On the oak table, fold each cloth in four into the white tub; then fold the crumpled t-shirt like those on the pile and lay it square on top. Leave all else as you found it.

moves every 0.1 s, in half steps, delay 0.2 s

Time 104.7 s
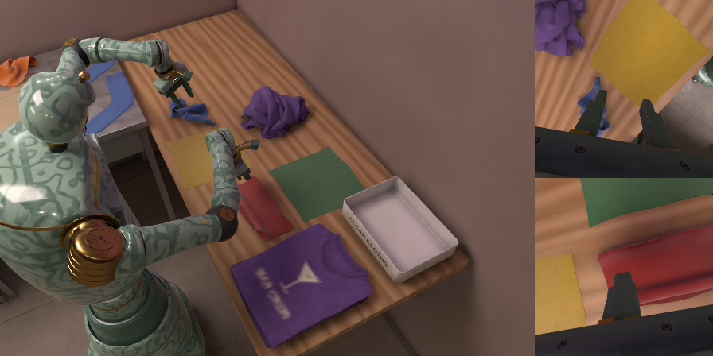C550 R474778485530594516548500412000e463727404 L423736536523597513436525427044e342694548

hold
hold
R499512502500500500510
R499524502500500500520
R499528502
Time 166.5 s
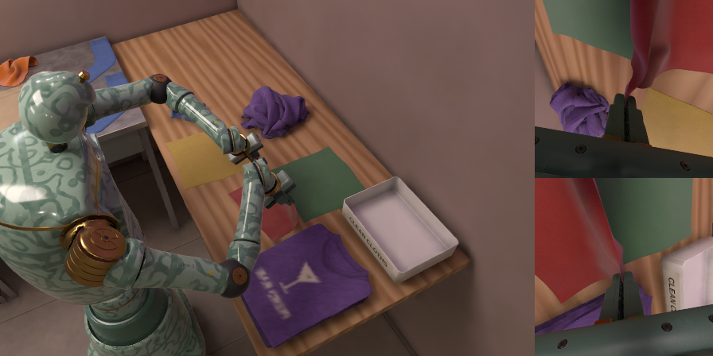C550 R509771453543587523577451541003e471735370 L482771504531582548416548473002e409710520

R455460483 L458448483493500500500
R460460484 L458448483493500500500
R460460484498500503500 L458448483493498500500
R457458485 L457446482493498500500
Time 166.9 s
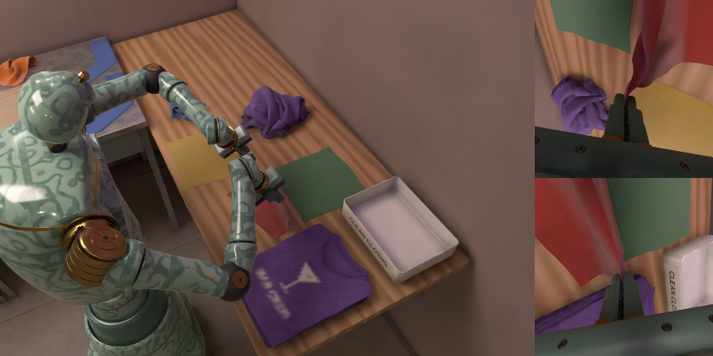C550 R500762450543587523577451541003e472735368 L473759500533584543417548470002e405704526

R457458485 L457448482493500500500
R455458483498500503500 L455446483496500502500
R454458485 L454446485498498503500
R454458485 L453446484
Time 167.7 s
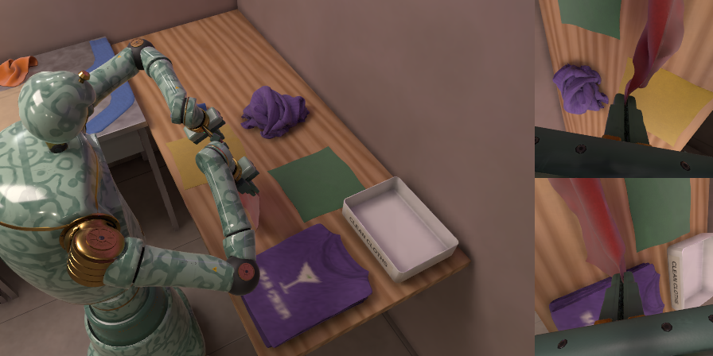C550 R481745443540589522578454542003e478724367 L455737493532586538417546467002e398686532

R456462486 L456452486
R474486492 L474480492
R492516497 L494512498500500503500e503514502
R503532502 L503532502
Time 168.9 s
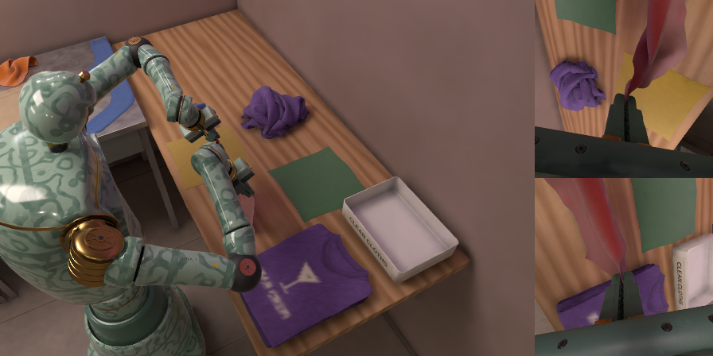C550 R480748444540589521579455542003e479722367 L453738494531587538417545467002e397685533

R530526513502500497500 L529524515502500497500
R529524515 L527526514502500497500
R527524517502500497500 L527526514
R526526516 L529526515501502496500
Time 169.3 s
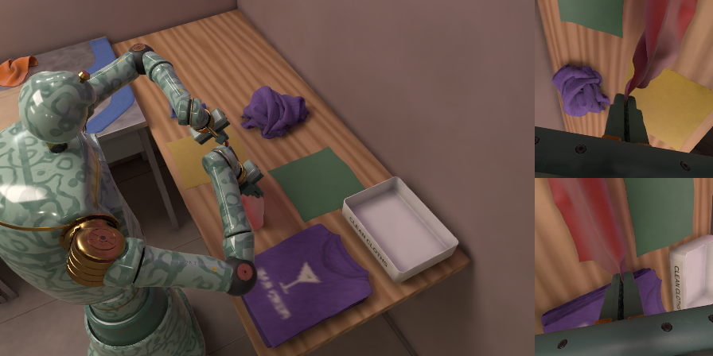C550 R486754448541588522578453542003e476728368 L460743498533586539418546467002e397691533

R527526514502500497500e483530507 L529524515
R527526514e483530507 L527526514
R527526514502498497500 L527526514502500497500
R527526514 L525526513
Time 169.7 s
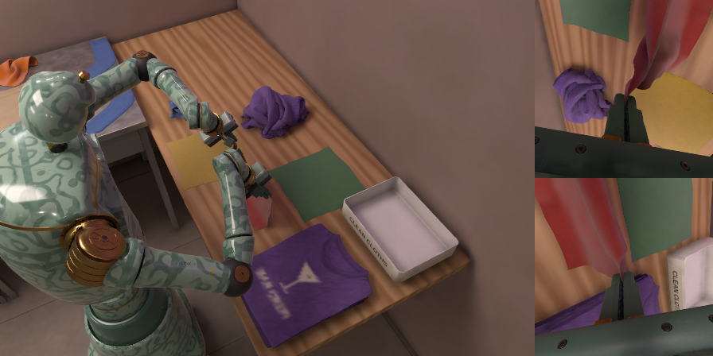C550 R492759451543588523577452541003e473732370 L466749501534585540418548468002e398697533

R524530512 L524528512
R519530511 L521530512
R519530511 L521530512
R521530512 L521530512
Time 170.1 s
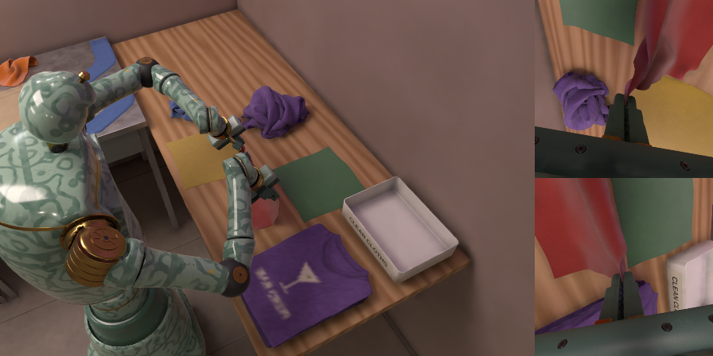C550 R497765454544587524576450541003e471735371 L471755503535584541419549468002e399702531

R522530510 L522530510
R522530510 L522530510
R519528511 L519526511
R510516507 L511516508
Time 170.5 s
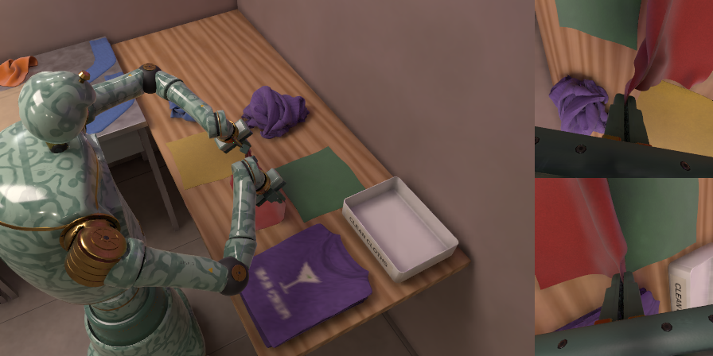C550 R502772456543587524576450541003e470736372 L476762506535585540419549468002e400706530

R503504502 L503506502
hold
L498498499500502500500
L498498499
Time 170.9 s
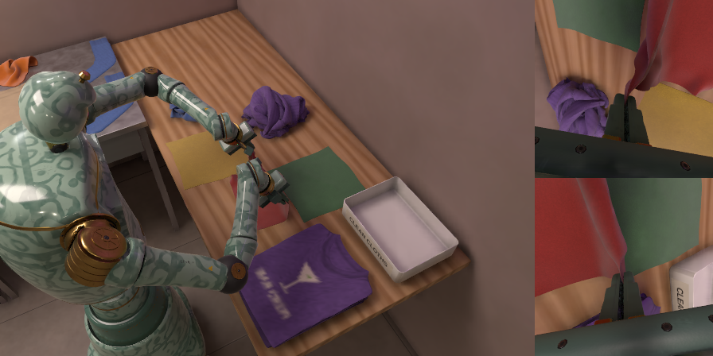C550 R505776458544587524576450541003e470737374 L478766508535584540419549468002e401709528

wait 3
R498498499
hold
R498498499
hold
hold
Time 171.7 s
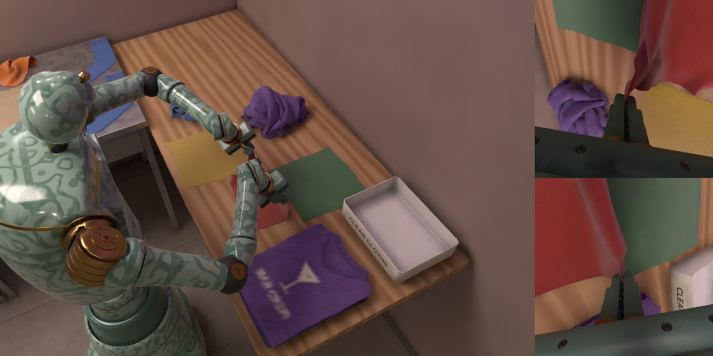C550 R505775458544587524576450541003e470737374 L478765508535585540419549469002e401709528

R507502505499500502500 L510504507499500502500
R516504509498500503500 L522508513498498503500
R521506512498500503500 L527510517498498503500
R516504511498500503500 L523510516498500503500
R502502501495500507500 L502504504498500503500
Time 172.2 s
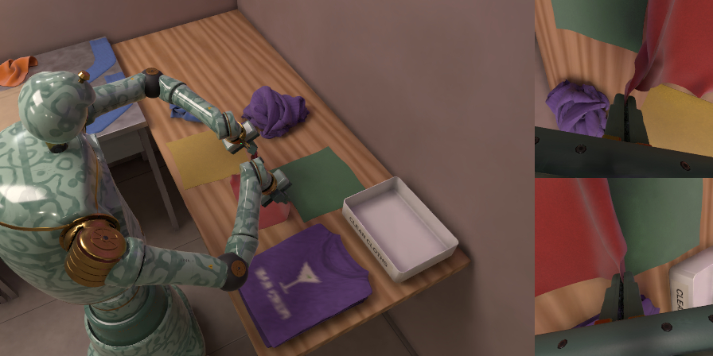C550 R507776459542588523577452542003e470736375 L481767509533586539418547467002e402709527

R487498494496500509500 L481500489497498505500
R480496491495500511500 L470498484497498508500
R478496490495500511500 L470498484496498509500
R480496491495500511500 L470498484496498509500
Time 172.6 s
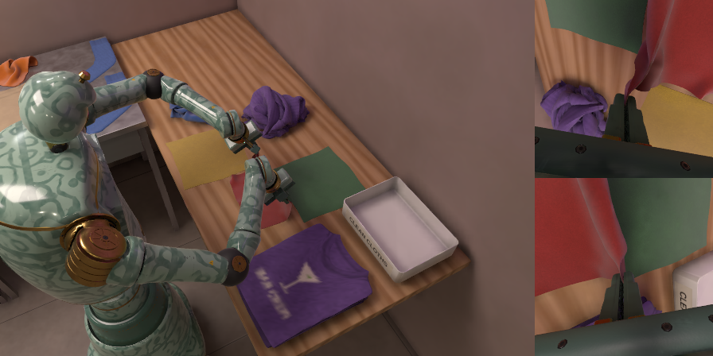C550 R507777459537590520580457543003e470735378 L481768509530588538417544466002e403709526

R481500489494500513500 L470500484494498508500
R479504488492500514500 L467506484495498511500
R478510490491500516500 L467512484494496513500
R478512490490500518500 L470516484492496514500
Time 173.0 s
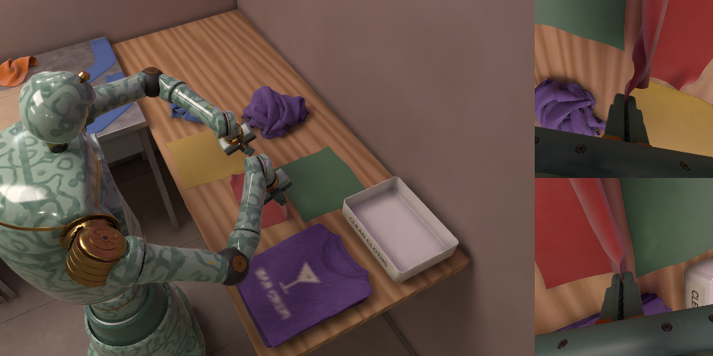C550 R503777457530594516583466545003e471735378 L474768506524591535415537463002e402709528

R479510488490500518500 L468518483491496516500
R479510488490500518500 L468518483492496514500
R479510488490500518500 L468518483492496514500
R480512491490500518500 L473522486492496514500
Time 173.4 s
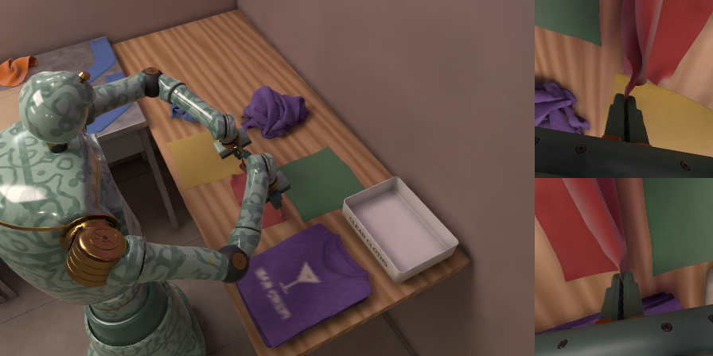C550 R498779454518598510586480546003e471734379 L468772503514594531412526459002e402709528

R483514493490500518500 L476524488492498514500
R486516492490500518500 L479526488492498514500
R487516491490500518500 L479526488492496514500
R486516492490500518500 L479526488492496514500
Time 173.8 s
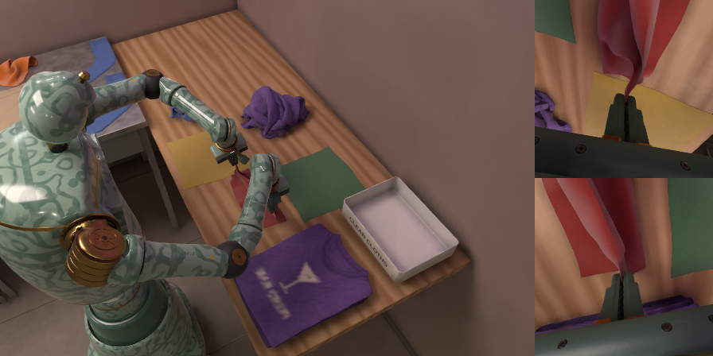C550 R494782453505600503588494547003e470733382 L462776500504597526411515456002e402710527

R486516492491500520500 L478526490492496514500
R486518492491500520500 L481530492492496514500
R487520494491502520500 L486534492492496514500
R489522495488500521500 L487536494492496514500
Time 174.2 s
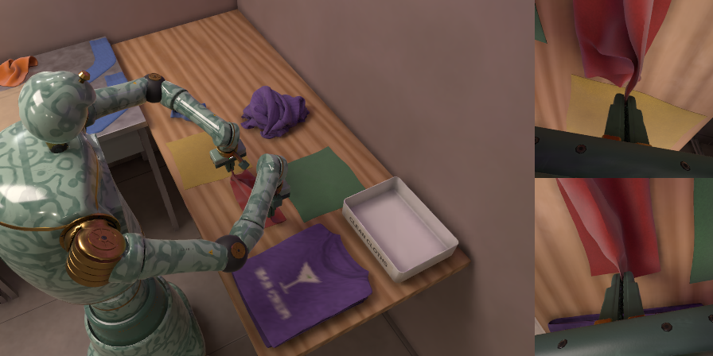C550 R492786451491600496588510547003e470732386 L458782498493598521412504453002e403713526

R491520496489500519500 L489534495491498513500
R495512497492500511500 L491522496494498508500
R497504498 L497506498
R498498499500500500500
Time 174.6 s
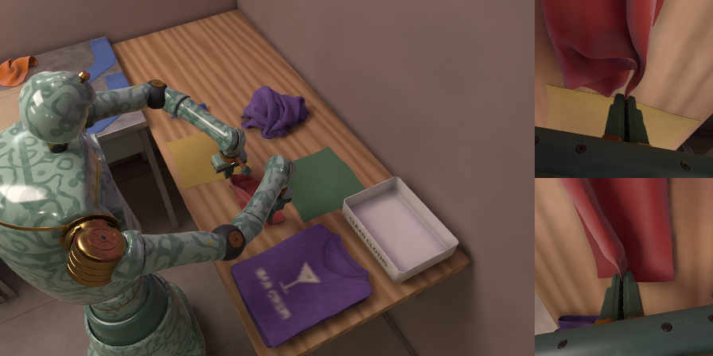C550 R490790450477597488585526546003e468731393 L456790496483597514413492452002e404717523

hold
hold
hold
hold
R497498498500500500507 L498498499500500500510
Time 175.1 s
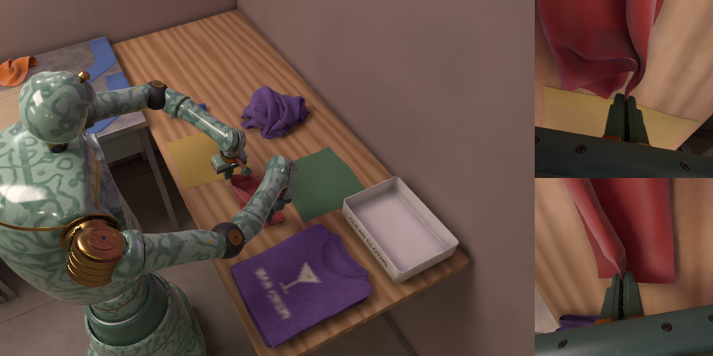C550 R490790450477596487585526546003e468730394 L456790496483597515413492451002e404717522

R495498497500500500517 L497500500500500500518
R493498495 L496500502
R494496498500500500510 L494500501500500500510
R496496499 L497496500
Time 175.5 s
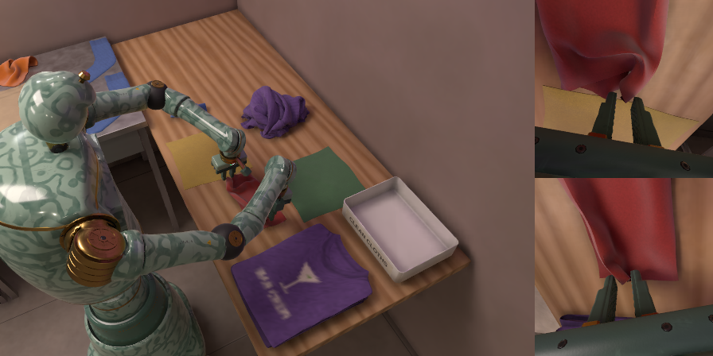C550 R489790450477597487585526546020e468731393 L455790496483597515413492451020e404717523

R497494498500500500510 L497496500500500500510
R497494498 L499496502
R498494499500500500510 L499496502500500500510
R498494499 L499496502
